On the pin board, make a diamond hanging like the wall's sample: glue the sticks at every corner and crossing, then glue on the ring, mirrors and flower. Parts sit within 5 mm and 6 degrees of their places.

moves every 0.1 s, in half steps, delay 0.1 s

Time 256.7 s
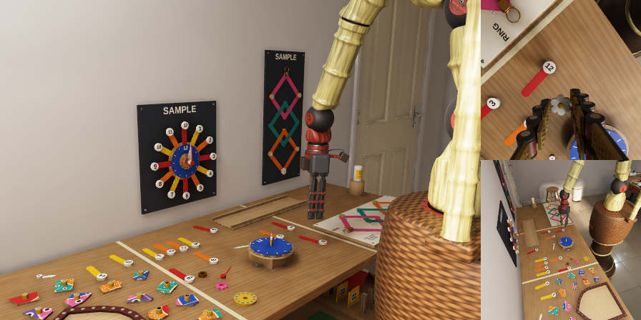C512 R560604550499600499509500400027e589443508

R603498588501510498500
R603498588503510499500
R602498590504510497500
R602498587502510496500
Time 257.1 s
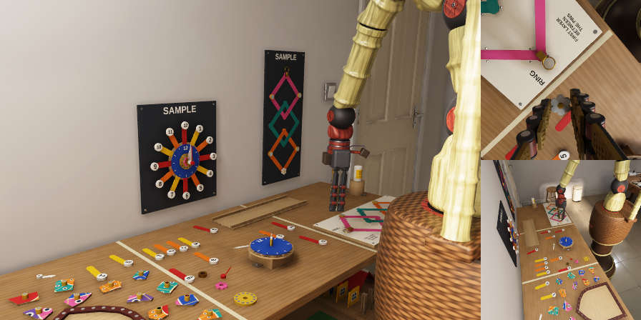C512 R583604570499600500501500400027e603445520

R602498587501510498500
R602498587501510498500
R601498589501510498500
R602498587502510496500
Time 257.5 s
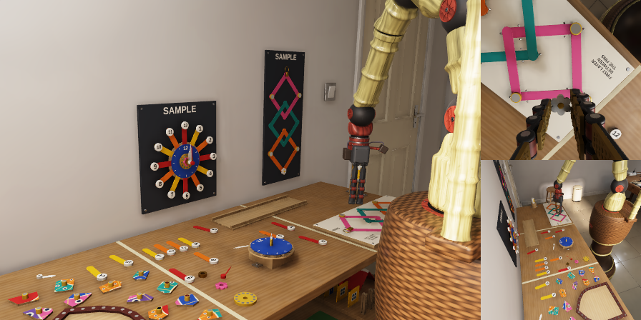C512 R603604588499600499494499400027e614450529

R602498587501510498500
R600496586503510499500
R599496588503510499500
R600496586502510496500
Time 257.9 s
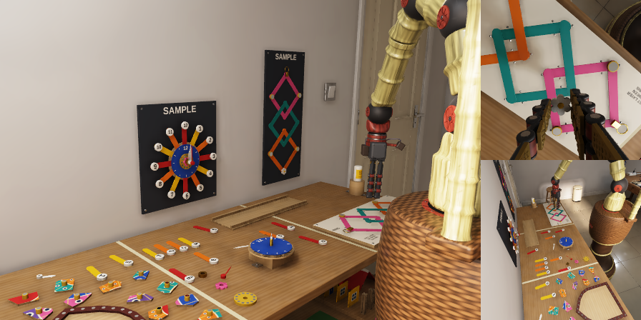C512 R623604606499600500487499401027e625456538

R600498586502510496500
R598498585501510498500
R598496585503510499500
R598496585503510499500
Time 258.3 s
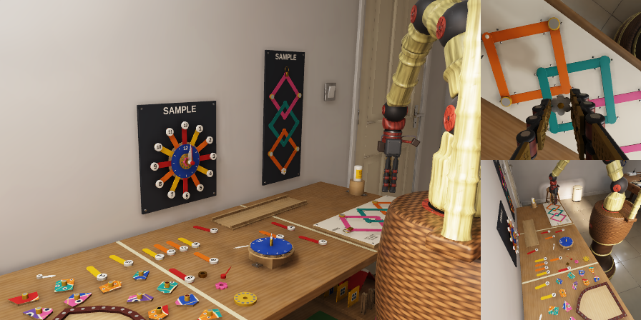C512 R641604621499600499481499402027e632463545

R599498584503510499500
R595502582501510498500
R583514571501510498500
R565532558504508497500
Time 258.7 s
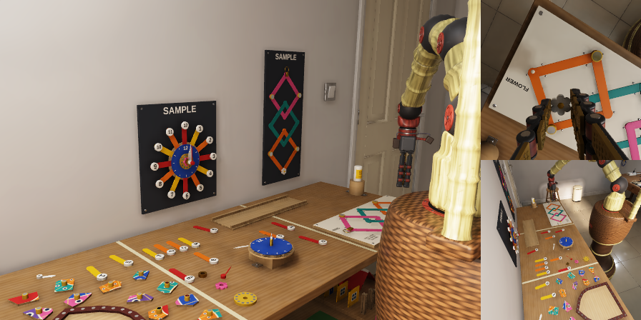C512 R661604639499600499475499403027e643476553

R537552532
R518562513
R502562501
R498552499
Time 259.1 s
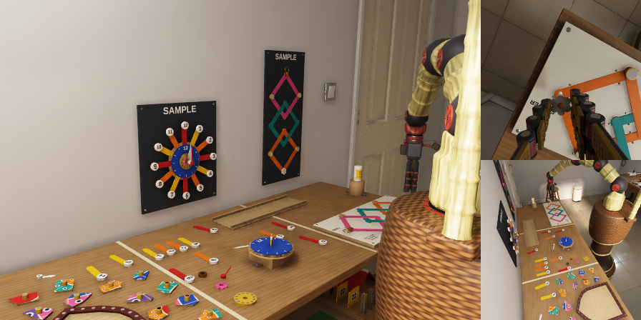C512 R671616648500600500471500404027e648493560

R496530498
hold
R500496496
hold
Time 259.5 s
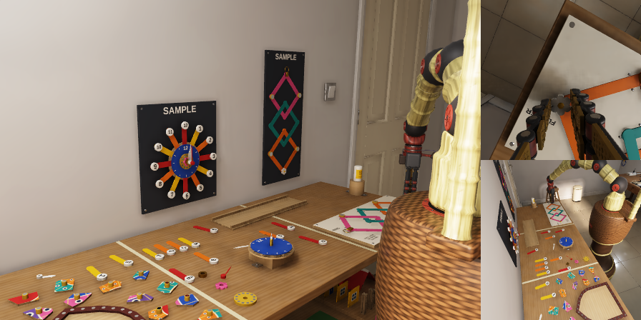C512 R671622648500600501471501404027e648496560

hold
hold
hold
R496496496
hold
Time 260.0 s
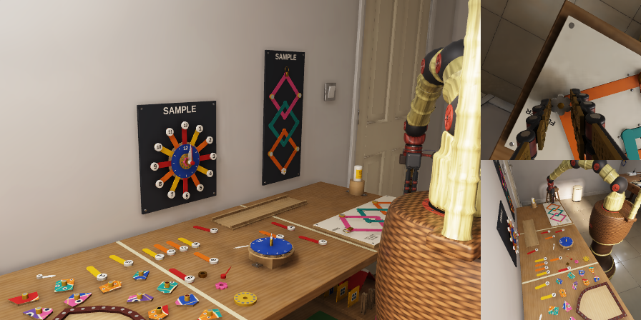C512 R671622648500600500471500404027e648496560

hold
hold
R498500499
R498506499
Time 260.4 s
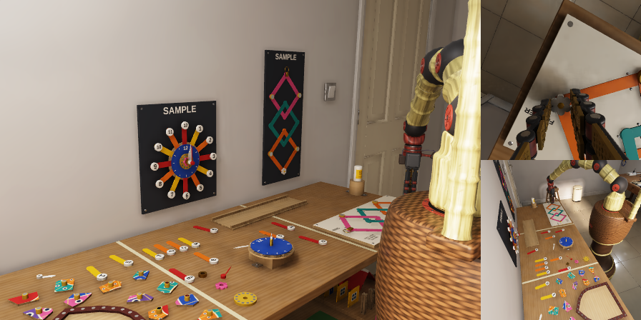C512 R670622647500600500471500404027e648496561

R496510498
R499510497
R499506497
R499502497
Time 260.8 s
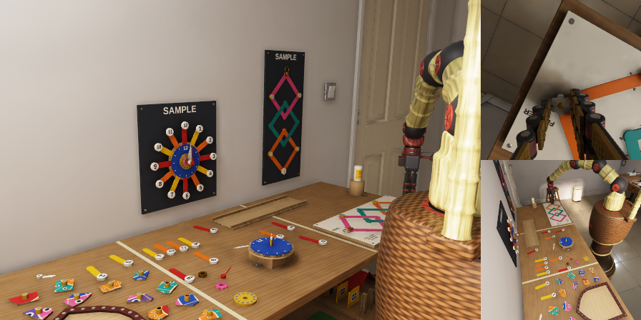C512 R670624648500600500471500404027e648497561

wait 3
R499494497500500500510
R499494497500500500506
hold
hold
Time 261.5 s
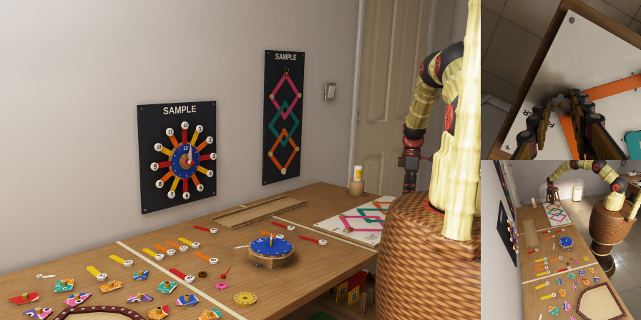C512 R670625648500600500471500404027e648498561

hold
hold
hold
hold
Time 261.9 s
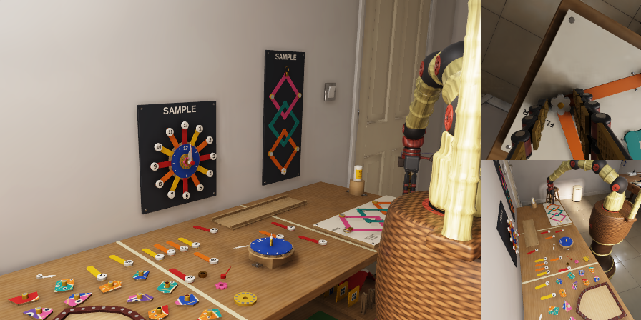C512 R670625648500600500471500404033e648498561

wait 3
R500472496
R499446493500500500540
R489414481500504500540
R475400461499512502540
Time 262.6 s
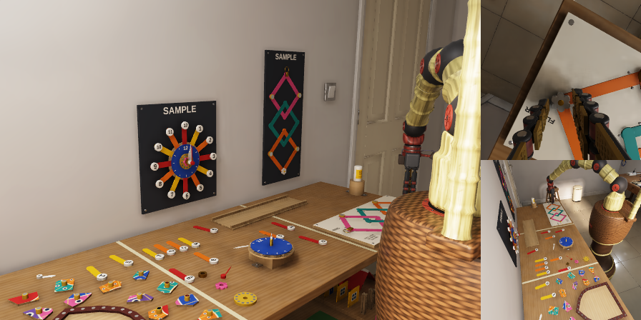C512 R670618647500600501471501404033e647490559

R459392443500520500540
R449396427500528500540
R442404419499530502540
R441406417497532501540
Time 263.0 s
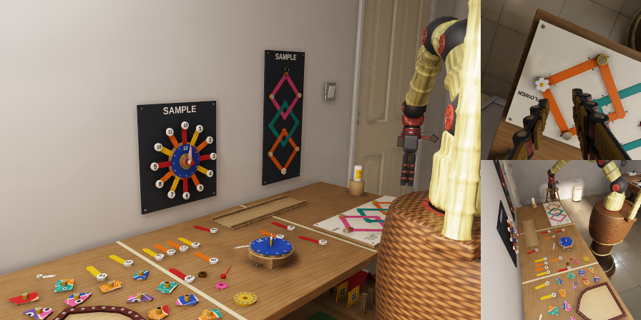C512 R663600638500600501460501409033e643472551

R442408419497532501540
R443408417497530501540
R445408418497530501540
R447412424497528501540
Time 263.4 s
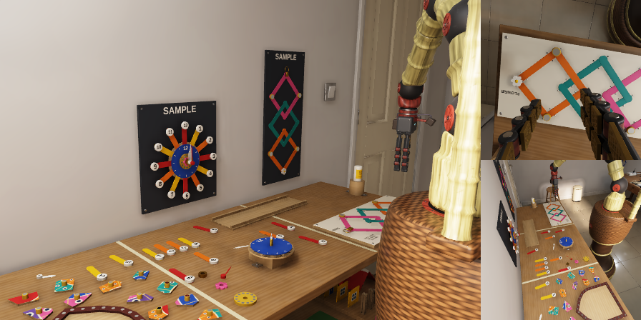C512 R650580620500600501439501421064e634447532

R457428438497524501540
R469450455496516503540
R485474477496508503540
R496490491499502502537
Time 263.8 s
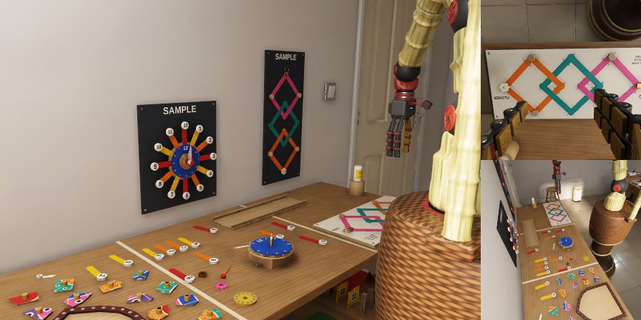C512 R642568609500600501428501430095e631439523

hold
hold
hold
hold
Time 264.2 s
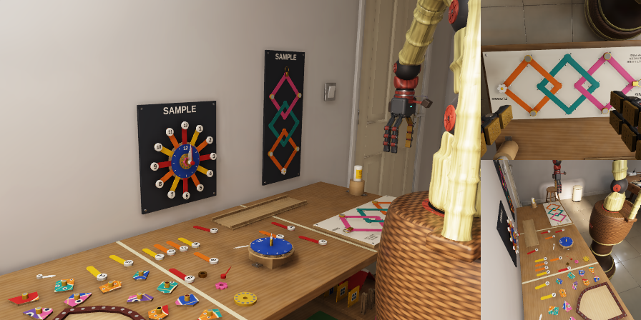C512 R642567609500600500428500431129e630439522

hold
hold
hold
hold
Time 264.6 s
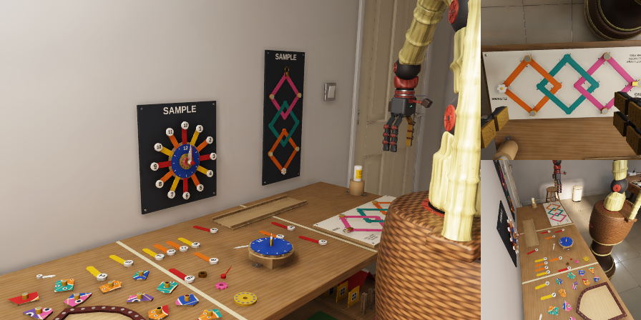C512 R641567608500600500428500431132e630439522

R499496497
hold
hold
hold
